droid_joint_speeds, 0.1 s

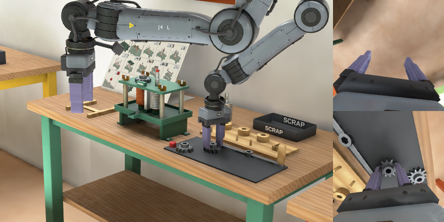R joints -22 0 13 77 -8 -55 49, 210 -318 34, 0 0 -100, 82 58 0, 41. L joints 20 -4 -12 76 1 -96 11, 536 139 293, 0 0 -100, 0 100 0, 94. Torso joints 757. Camera 230 1414 673, 8 -95 -29, -100 -9 2

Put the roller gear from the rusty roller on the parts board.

[-0.19, -0.08, 0.12, 0.61, -0.14, -0.41, 0.02, 0.57, 0.01, 0.00, 0.00, -0.01, 0.00, 0.00, 0.00, 0.00, 0.000]
